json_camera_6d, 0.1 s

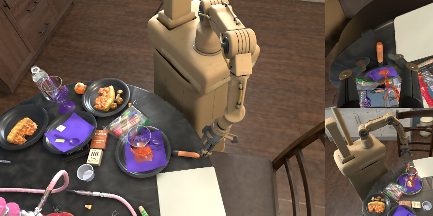R 153 148 919, -32 59 74, -14 74 -66, 38, tips 0 -27 122, 10 25 123, -10 26 123. Camera 923, -3 -56 -83
{"arm": {"position": [0.153, 0.148, 0.919], "rotation": [0.936, 0.314, 0.159, -0.136, 0.740, -0.659], "gripper": 0.038, "thumb": [0.000, -0.027, 0.122], "index": [0.010, 0.025, 0.123], "middle": [-0.010, 0.026, 0.123]}}

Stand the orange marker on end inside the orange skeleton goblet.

{"arm": {"position": [0.152, 0.152, 0.925], "rotation": [0.938, 0.311, 0.155, -0.136, 0.738, -0.661], "gripper": 0.038, "thumb": [0.000, -0.027, 0.123], "index": [0.010, 0.026, 0.123], "middle": [-0.010, 0.026, 0.123]}}
